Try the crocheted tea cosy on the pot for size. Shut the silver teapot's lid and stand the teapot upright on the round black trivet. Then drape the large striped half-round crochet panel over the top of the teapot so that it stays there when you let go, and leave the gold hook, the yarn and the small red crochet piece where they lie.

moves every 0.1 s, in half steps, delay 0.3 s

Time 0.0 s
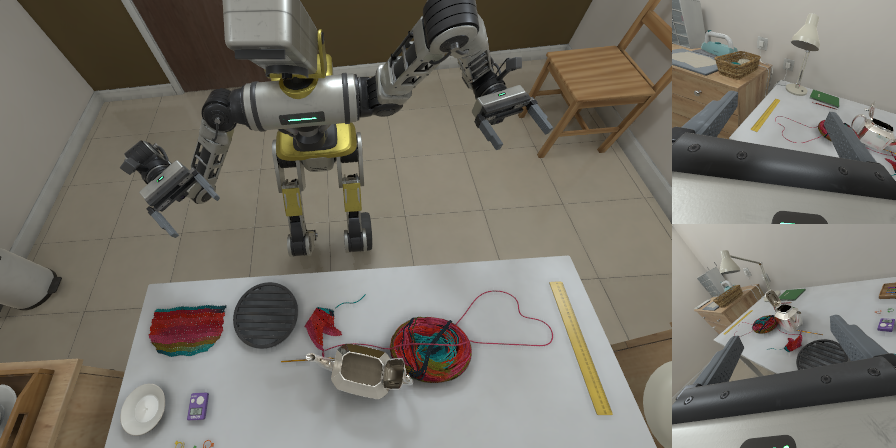C560 R410645342569516429427518434110e370703408 L595640380529510405404503471110e544581398

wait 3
L502502502500498502500
L503504505501498506500
L505504507501498508500e501504494
L505504509501496508500
L507506509501494510500e501506490
L508506511502494512500e504506486
L508508513502492514500e504506488
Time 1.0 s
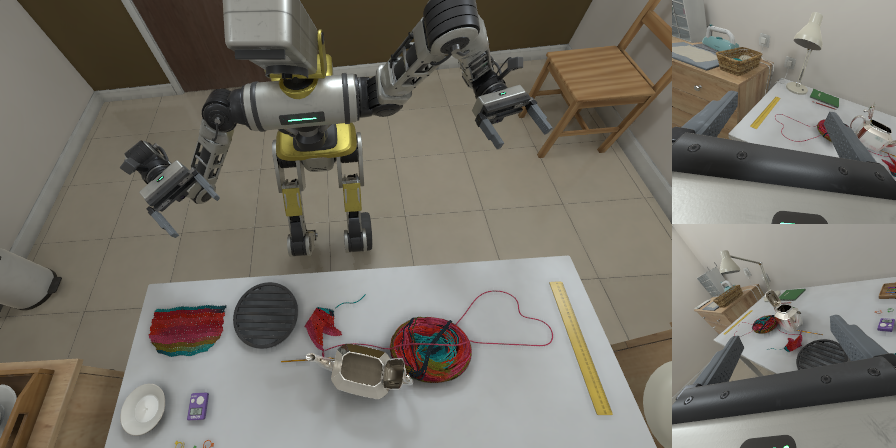C560 R410645342568516429427518434110e370704408 L596640381530512405405499470110e545582397

L508508515502492514500e504508488
L510508518502490516500e506510487
L512508518501488518500e504510488
L513510520501488520500e506512487
L513510522501486520500e507514483
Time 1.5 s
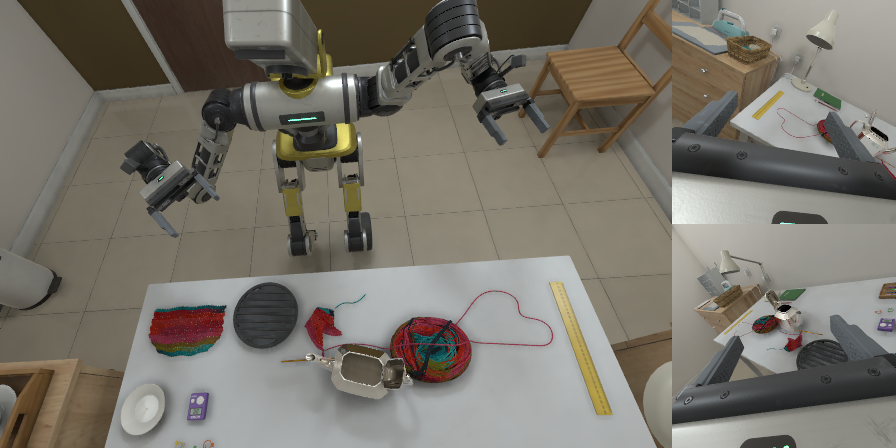C560 R410645342569516429427518434110e370703408 L598642385535518408408488463110e545583395

L513508524501484522500e507514483
L512506526501484524500e507516483
L512506528499482524500e507518483
L512506530499480524500e507518481
L514506532499478524500e507520481
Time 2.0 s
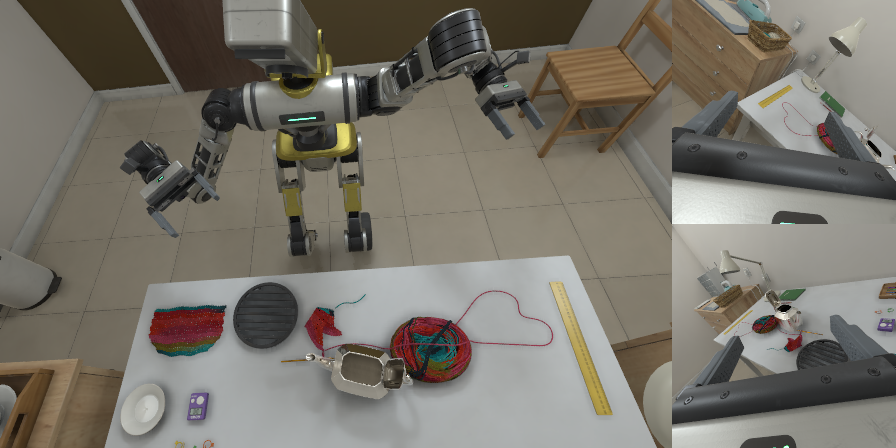C560 R410645342569516429427518434110e370703408 L602645391542527413418470451110e547587390

L514504532498476526500e507522481
L513500534498474526500e507522479
L511498536496474526500e509524479
L511498536494472525500e509526479
L511496536495468523500e507528479
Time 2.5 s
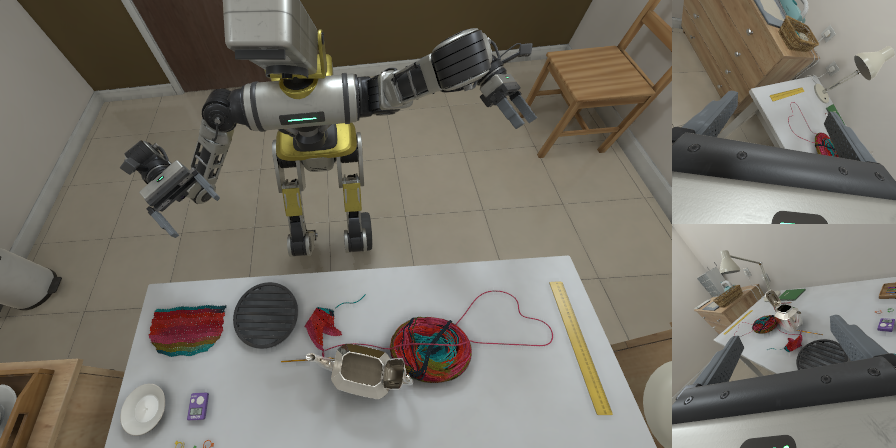C560 R410645342569516429427518434110e370704408 L605646400551537423440451436110e549592385

L511492538493466523500e507528479
L509488538491466523500e509530481
L509484538491464521500e509532479
L507482537489462521500e511534479
L505480535487462518500e511536481
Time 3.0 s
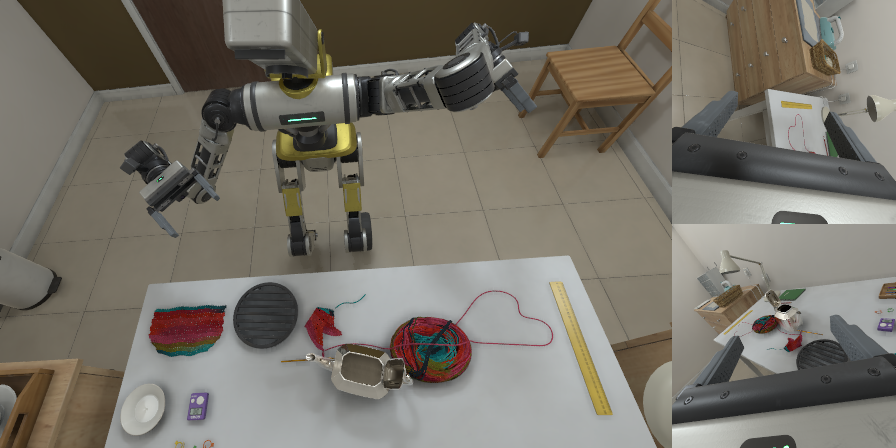C560 R410645342568516429427518434110e370703408 L608645411562547437474437427110e551599380

L503476535488460516500e509536481
L501472533486458514500e509538483
L502468531482458510500e510540483
L498464526483458508500e510540485
L497462522481458505500e510542485
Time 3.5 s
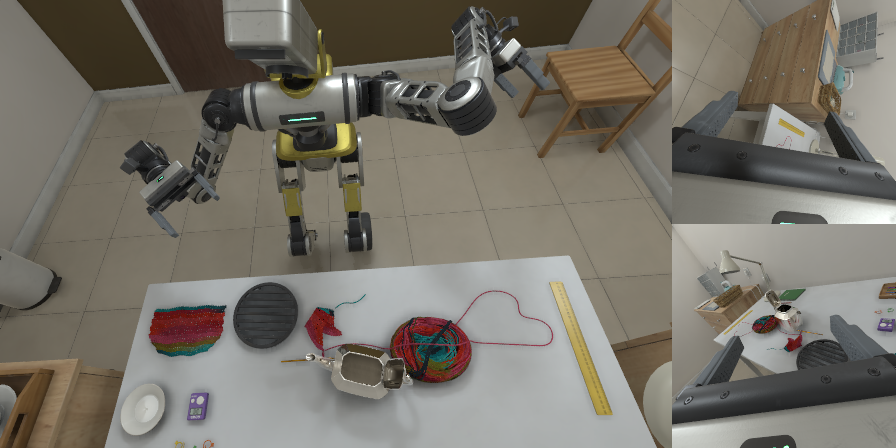C560 R410645342569516429427518434110e370703408 L610638421573553457513428432110e554609374

L495460520479456503500e510544487
L494456515478456499500e511548492
L492450511481458493500e513552492
L493444507484458488500e517560494
L492438499484460482500e522566499
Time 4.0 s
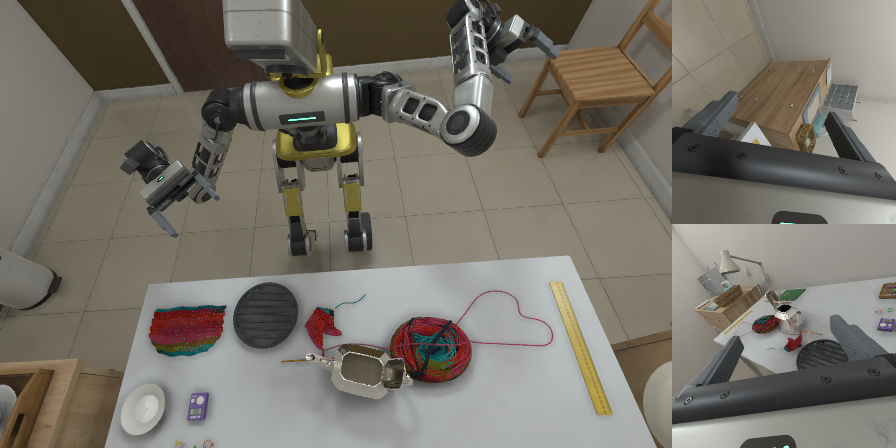C560 R410645342568516429427518434110e370703408 L609628427583552481541419458110e557620370

L488436488485464476500e525570506
L485436478484468471500e523570507
L483438465484472469500e521568511
L479442452484476467500e522568517
L476450440485482465500e525566526
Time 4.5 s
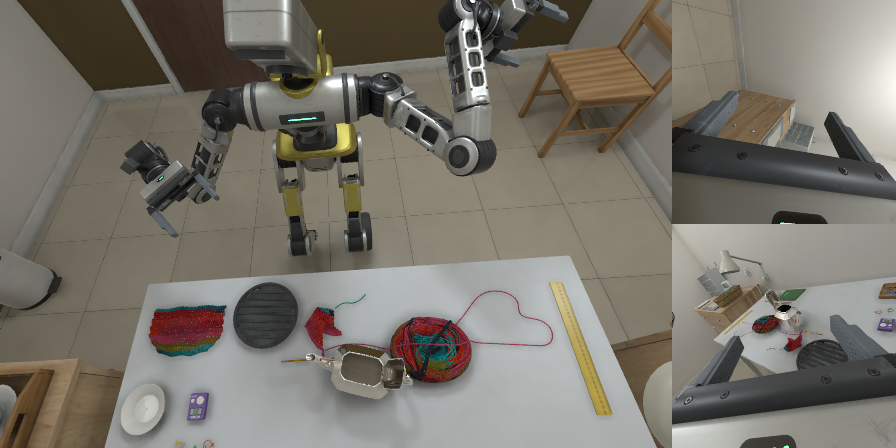C560 R410645342568516429427518434110e370703408 L606611427593536507537408487110e562637369

L476458430485488463500e524564530
L473466421485494463500e524560532
L467474404489502462500e521556535
L458474383504512460500e521546535
L451476366527518464500e523528534
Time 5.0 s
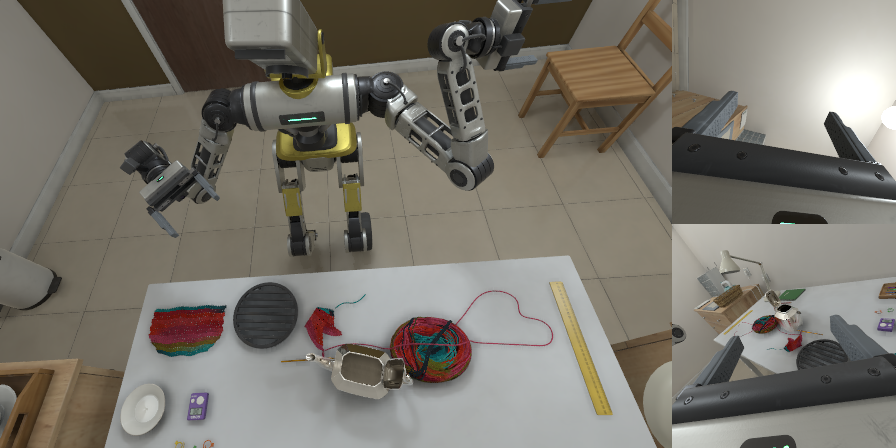C560 R410645342568516429427518434110e370704408 L599597411597506522506400505110e569656375

L447486361547520468500e524512530
L447504363555516472500e526504530
L462514400557490470500e534500541
L490500482548446464500e549490564
L502478553532412458500
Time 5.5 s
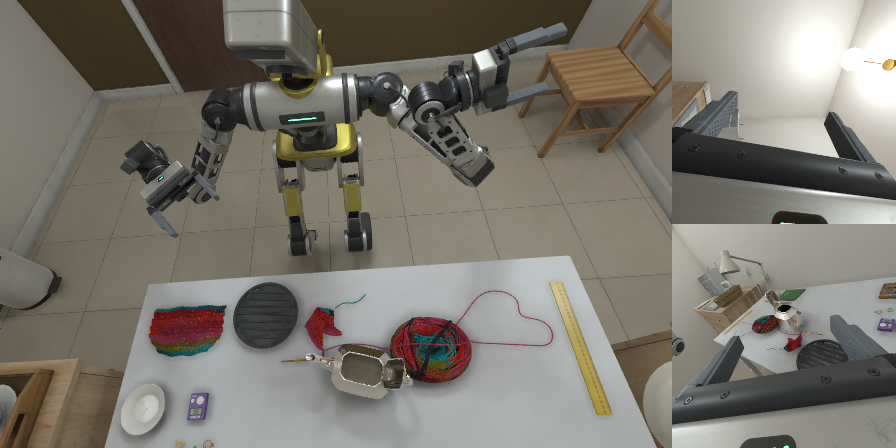C560 R410645342568516429427518434110e370703408 L586592376595470505471405485110e575666384

L487468575525400453500
L462472565521400451500
L444480549518402448500
L431492528514404445500
L424510509510408443500
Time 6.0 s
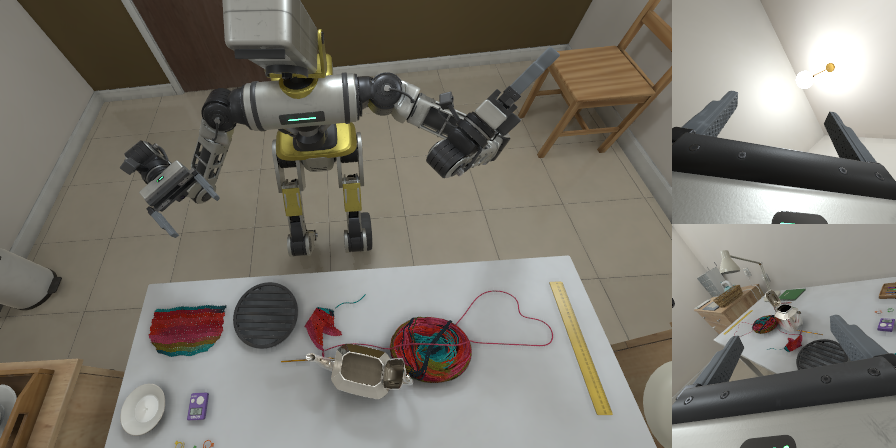C560 R410645342569516429427518434110e370703408 L581589379561433542472432432110e587662402

L421526489506418442500
L417538470500436447500
L412548455492454454500e498506486
L409554444490462458500e493516465
L410560440490464460500e490518458
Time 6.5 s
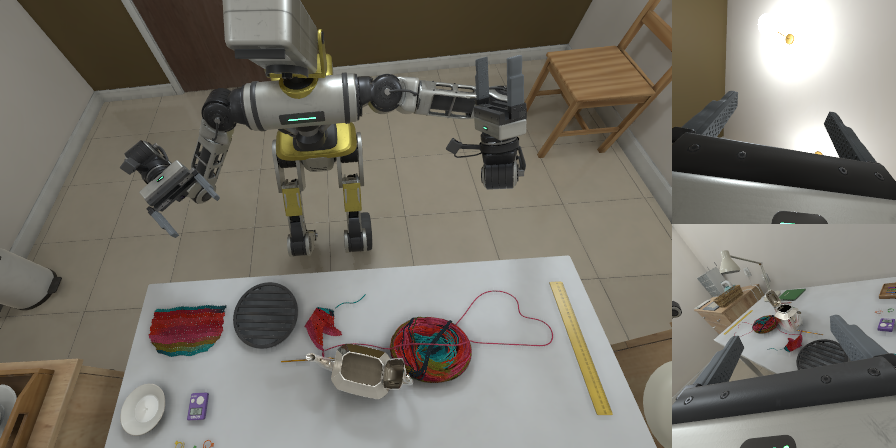C560 R410645342569516429427518434110e370703408 L561591382474418551509445417110e595650421

L412566435488464460500e488520458
L415570429486464460500e486516456
L418574424486466460500e485512453
L419580420486468460500e483510453
L421586418486472460500e481508453
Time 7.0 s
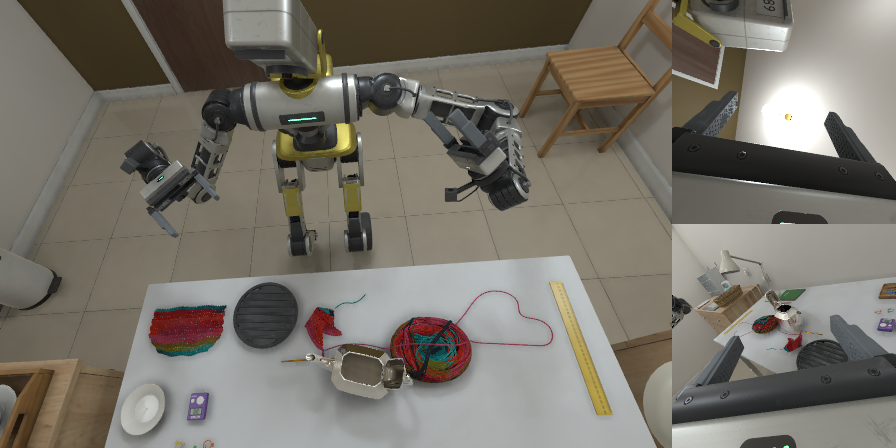C560 R410645342568516429427517434110e370703408 L537608365428443540514432428110e593654413

L427590421484474457500e480504455
L433590420482474457500e479498452
L439590420480476457500e480494459
L447588422476478456500
L455584423474480456500
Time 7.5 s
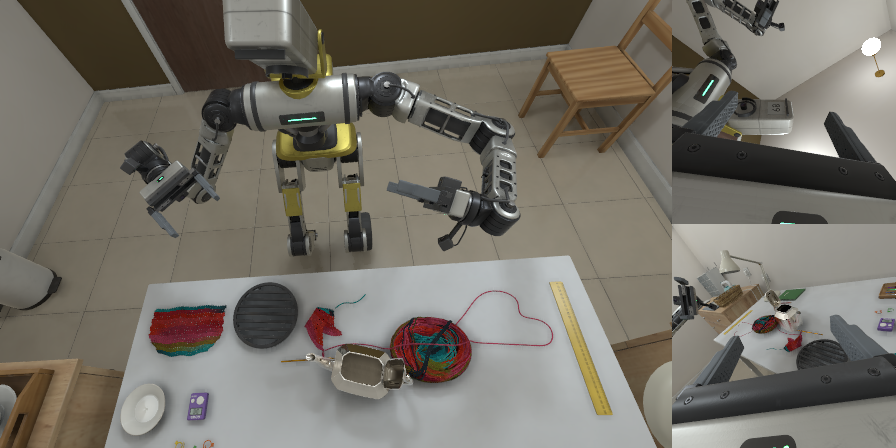C560 R410645342568516429427518434110e370704408 L516631343404481521503418442110e588657400

L462578424474480456500
L470572425472482458500
L479564424470486457500
L487558425468488457500e475474464
L492550428468488459500
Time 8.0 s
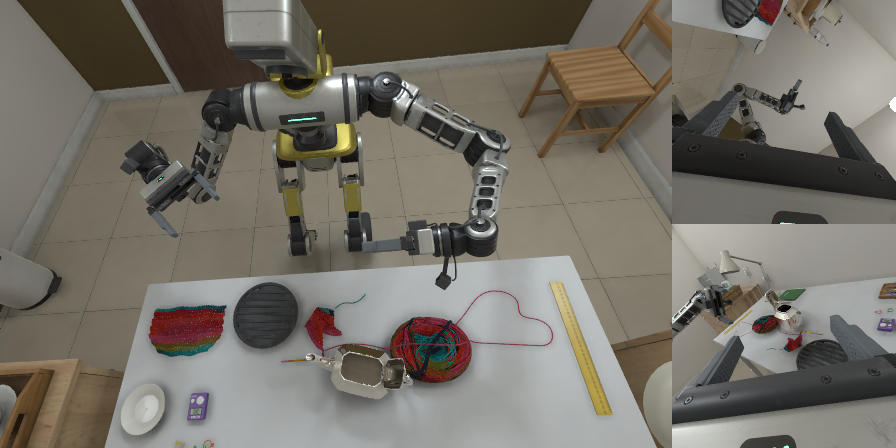C560 R410645342568516429427518434110e370703408 L504655321403524500477411461110e581655389

L498540431467488461500
L500532431467492461500
L504524432467494461500
L509516435467494463500
L513510439467496463500
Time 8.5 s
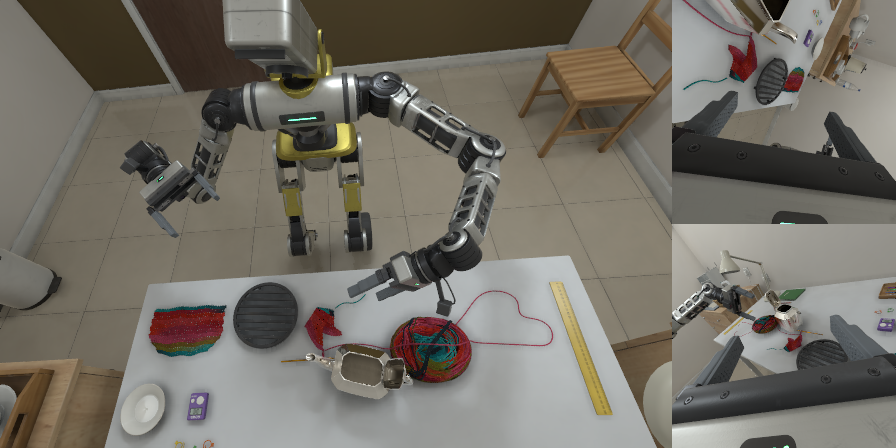C560 R410645342568516429427518434110e370703408 L502670301420556478446417484110e574650379

L512502443469498463500
L511496451471502461500
L511492465476504458500e480464487
L513492480482506459500e483460490
L513490492490508460500e483456493
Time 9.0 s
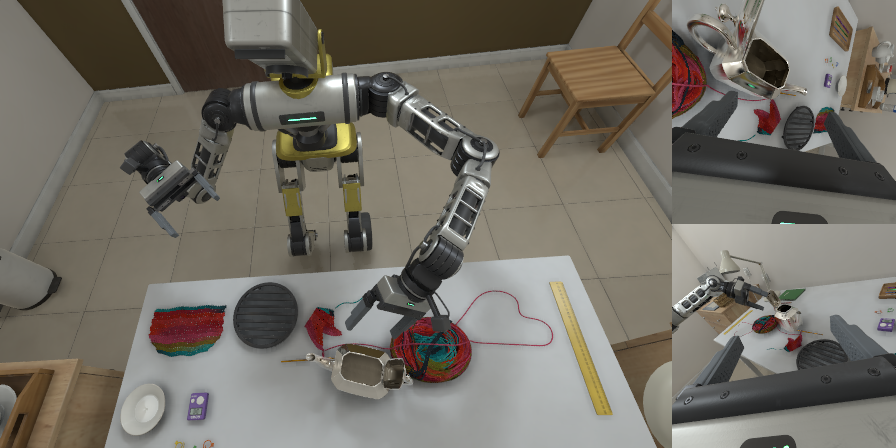C560 R410645342568516429427518434110e370703408 L505673283445571456420440505110e567644372

L516490498495506463500
L518488499495504465500
L520486499494504469500
L520484499496504471500e488464500
L523484497496502473500
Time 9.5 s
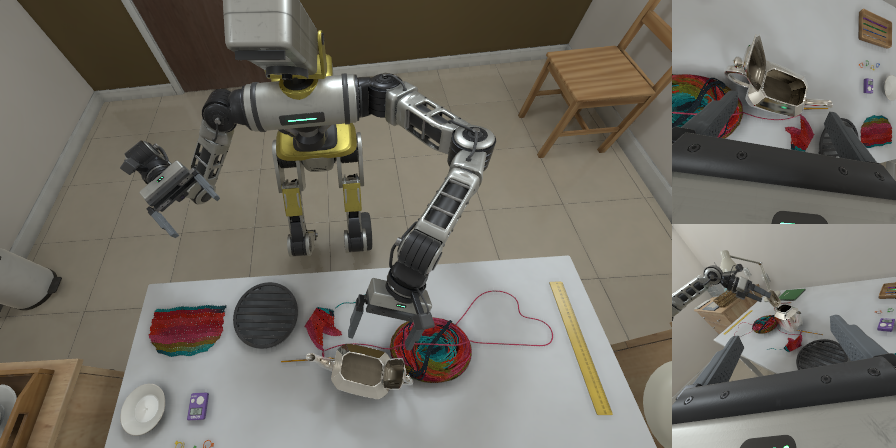C560 R410645342568516429427518434110e370704408 L509670279471581449404476516110e562634369

L521482497496500475500
L518486499497500479500
L518484499497500481500
L516486498498500484500
L512486498498500486500e490480501
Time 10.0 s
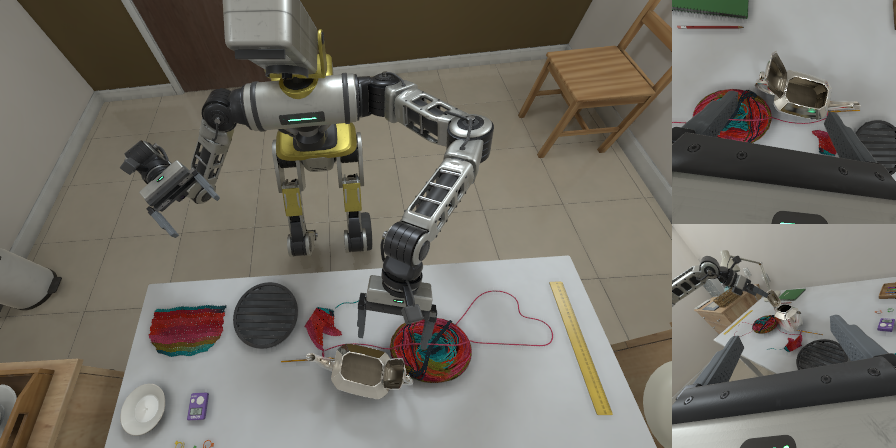C560 R410645342568516429427518434110e370703408 L514666279491583445402502519110e559626369

L510490497497500490500e493482503
L508492499499500494500
L506496499499500496500
L504496501
L502498500500500498500
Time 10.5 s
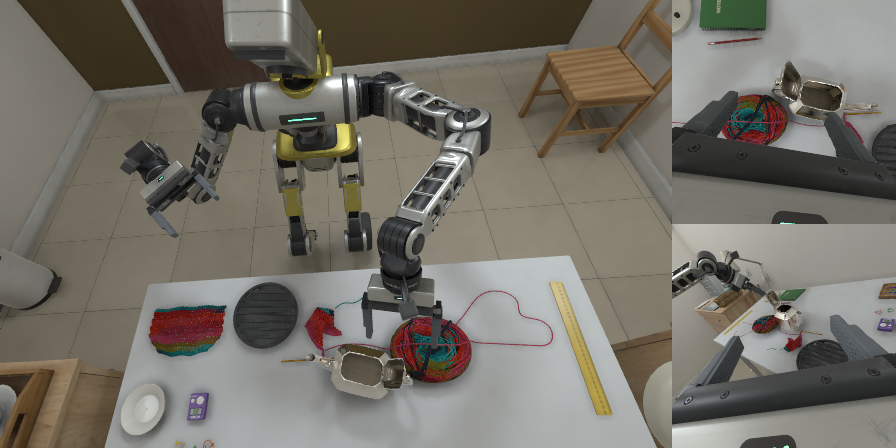C560 R410645342568516429427518434110e370704408 L518662278502582443403515519110e557621370

hold
hold
hold
R501502496504504501500 L497508492500500500487
R503504490510510503494 L493516479500500500460
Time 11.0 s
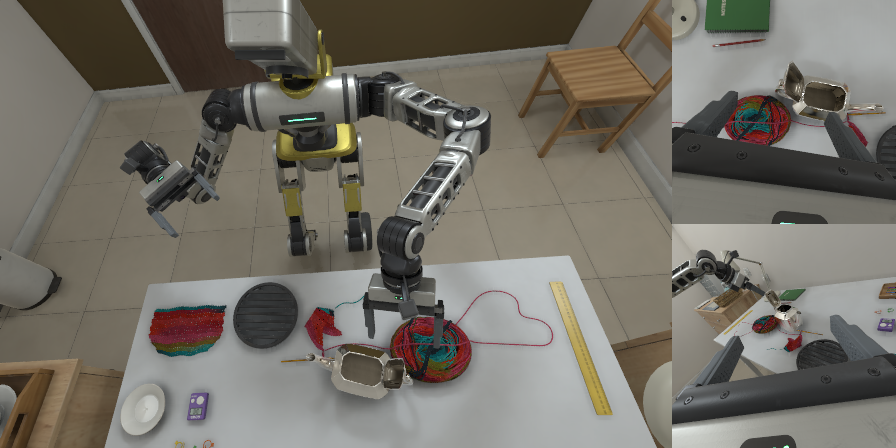C560 R410645342569516429427518434110e370704408 L519662278504582443403518519110e556621370

R507506483515516506500 L489528464500502500469
R507506477521520507496 L488538454500502502488
R506508475523524505500 L488544456500502500500
R506508475523526507496 L487540464
R507508477523526507500 L477526480497502492500
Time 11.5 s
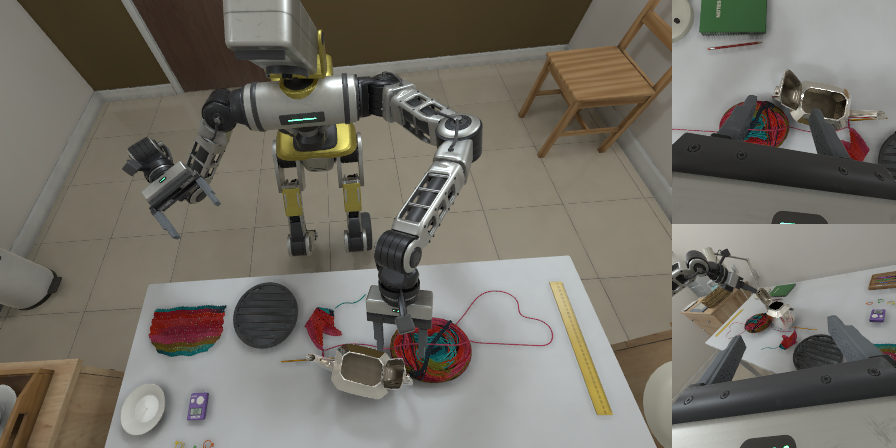C560 R412646339561524425421521442100e366700406 L517666272503582443403517519058e552623367

R507508477523524507495 L462512497494502483500
R505508479525524506500 L454502508493500479500
R505508479525526506496 L452500509493500477500
R507508479523526507500e502440446 L454504510494500473500
R505510479523524507496e503438452 L458508508494500471500
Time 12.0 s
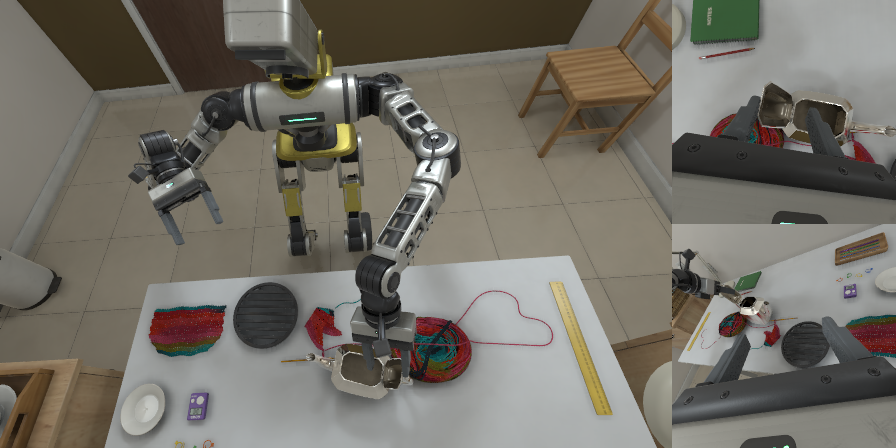C560 R413648332540546421408525468091e357685396 L510674267510581442406526520059e542628361

R505510479525524508500e509440451 L469514506494500473500
R507508479525524508496e520444448 L479518503494500475500
R509506481523524507500e525448451 L483524504495500477500
R507508481523526507496e527452455 L481526505495500479500
R509506481525524508500e528448460 L481524505496500483500
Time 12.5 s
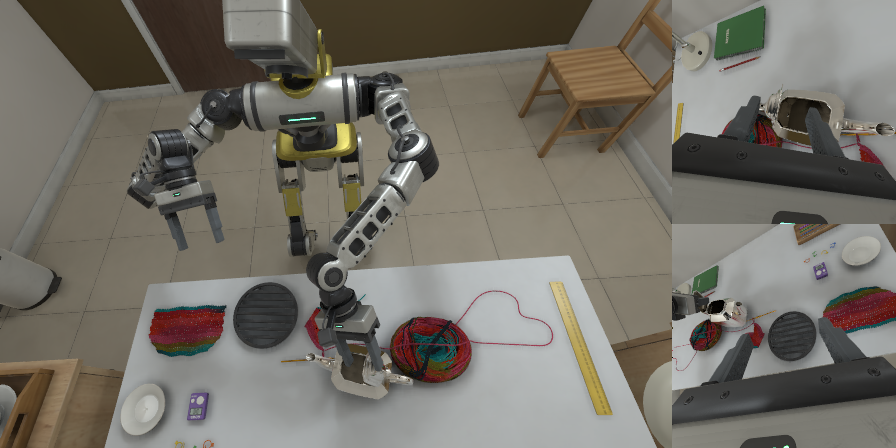C560 R415651326517566427403523498079e357668381 L500676269530571437416551518058e529626359

R510506483525524508496e521438469 L479520505496500485500
R509506483523524507500e515426478 L479516505497500490500
R507506483523524507496e515426482 L481514503499500494500
R508506485523524505500 L488508502
R506506487521522505500e522442487 L492508503
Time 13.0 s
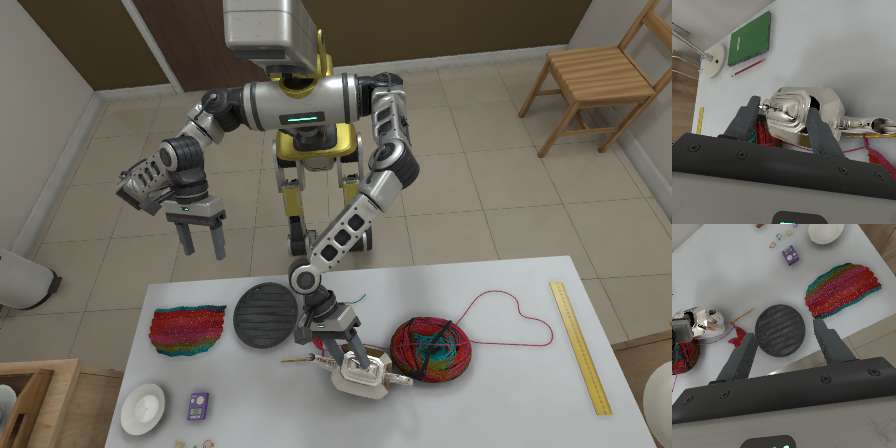C560 R417653321495582443404512526071e364653369 L494682270541563434426565515058e519630358

R506504489514516504500e517452492 L492506501
R503500492508510503500e511476495 L490504503
Re507490497 L490502503
L494502501
R500498500500500500500
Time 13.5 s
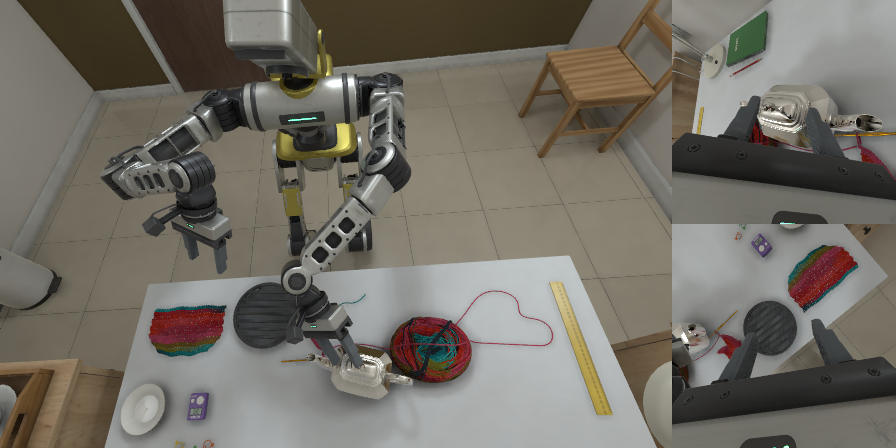C560 R419654317481590461411501546067e369636365 L491684271542562434427566515058e516632358

R500500500 L500500500
R500500500
hold
L500498500
R502504498 L500492502499502504500
R505508497498498500500e495496503 L501484506499502510496
R507512493496498499500e493494505 L509478509499502518500
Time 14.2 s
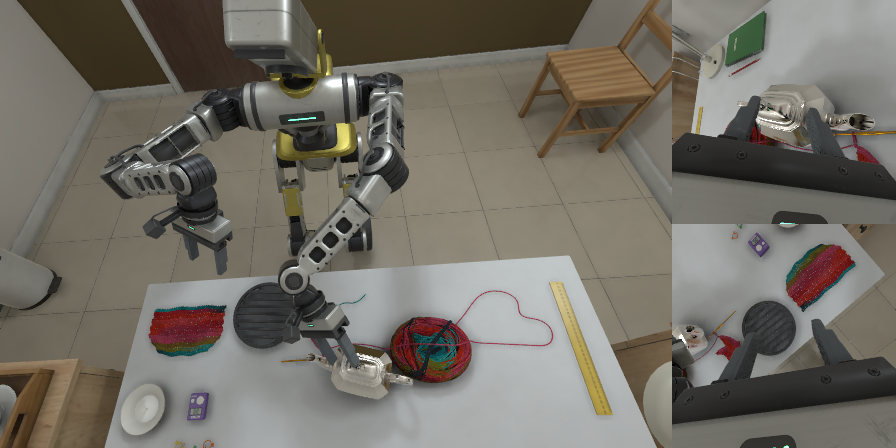C560 R419654317480591462412500547067e370635365 L490685271542562434427566515058e514632358

R509516491494496497497e493498505 L520476513498502526491
R520522487494494497500e500492502 L540490514497504532500
R529526480492494497495e507494497 L555504512497506536491
R542530474490494497500e518502488 L561512509497504538500
R553536469488492496496 L560514507497504536495
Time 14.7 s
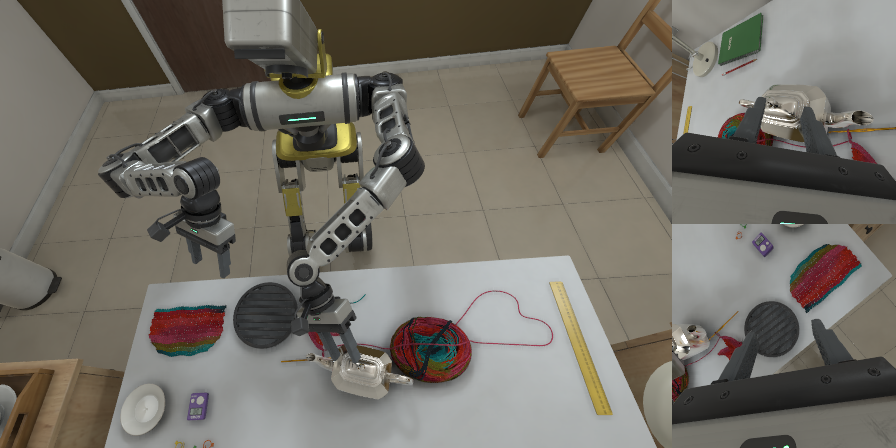C560 R420657315482590460411502545066e369634365 L492680273533566432419557516045e524627359

R563538467486492496500 L556518504497504532500
R568540463484490496496 L555520500498504528500
R570540462484490496500 L550522493499504522500
R570540464484490496496 L546524490499502520500e540518520
R570538464484490496500 L544526486497502518500
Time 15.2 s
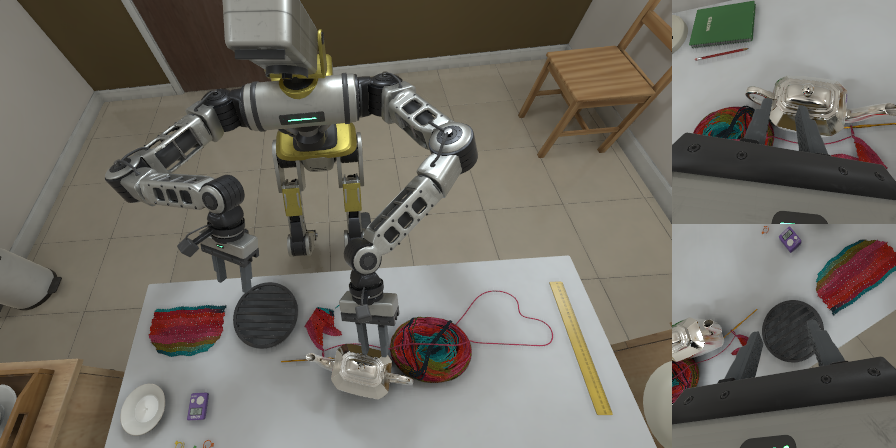C560 R433666308487586450408509538057e375636362 L508683275507570429405527518031e552628365

R568538463486492496497 L544526486498502516500
R566538463486492496500 L542524486500502516500
R564538463486492496497 L536522487500502514500
R558536460488492496500 L528516490499502510500
R553536457492494499500 L517510492499500506500
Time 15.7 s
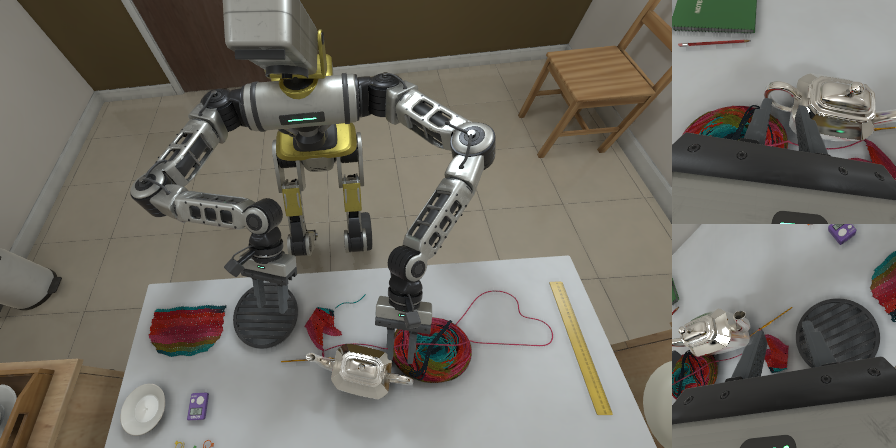C560 R452677298495578438406517528046e387642356 L521689272491569428402509520031e564634371

R547534456494496499500 L508504497499500504500
R542530460494496497497
R530522472
R517512482496498499500
R507504491
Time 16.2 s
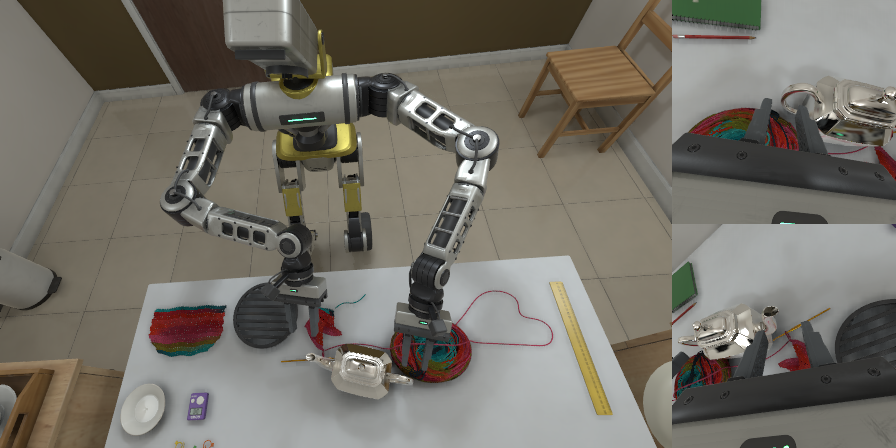C560 R468687286501572431404521521043e402648353 L527693270484567427402500521031e567638372

hold
R500500500
hold
L500502498
R500500498500502498500 L499504496500500498500
R501502496501506496497 L497510493500502498500
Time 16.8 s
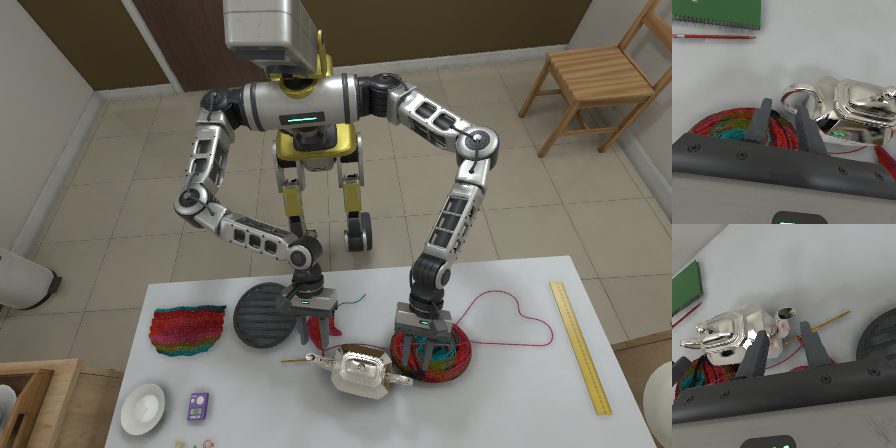C560 R473690282503570429404522519040e407651353 L527693270484567427402500521031e567638373

R501506494501510492500 L496518485499504496500
R501506490501514490500 L493522479497506493500
R502506488499514490500 L491524477
R503506490500514488500 L493524477498502498500
R503508490500516488500 L495522479500502498500
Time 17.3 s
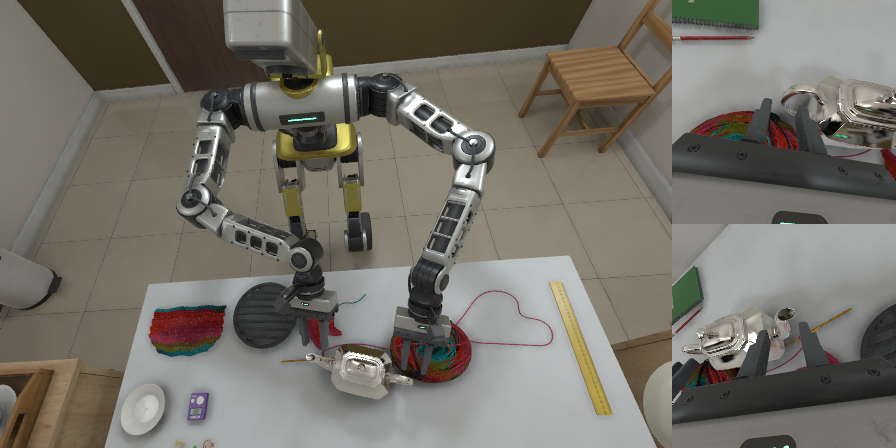C560 R473691280502571429407526524037e408651353 L527696268484567427403503524031e565640371

R501508490499516490497 L495518479
R502508488501512490500 L497518481
R502512486501510492500 L496516483
R500516484501506496500 L498512488
R501520482 L499506492
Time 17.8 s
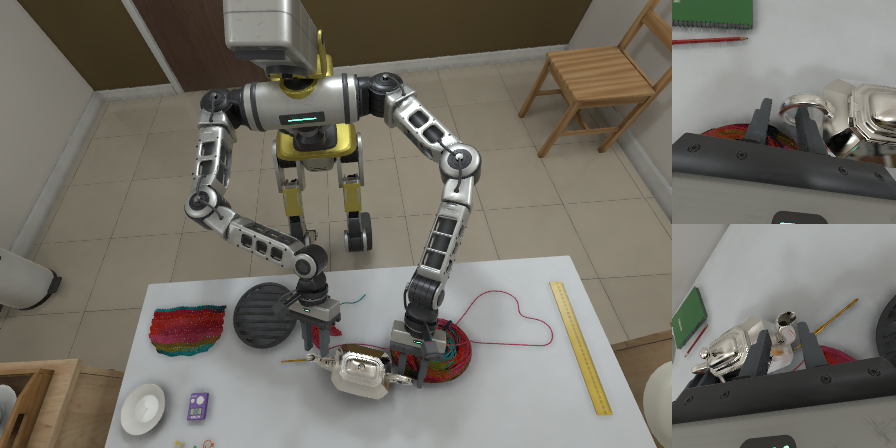C560 R474693278499571429414536537034e412653353 L525702261484567428403505526031e558645367

R499520480
R499520482
R500514486498500500500
R501508492
R499502496
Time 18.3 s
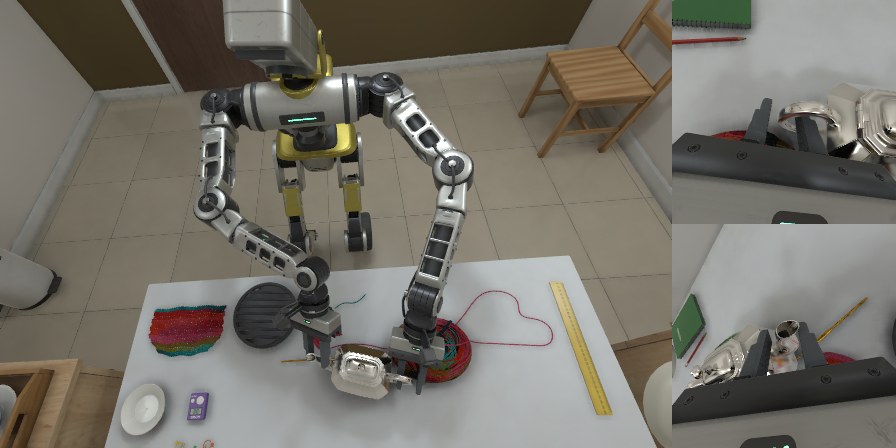C560 R473698272498571430417538540034e416656354 L524704259484567427403505526031e555647365

hold
hold
R500500500500500500466 L500500500500500500469
hold
hold
hold
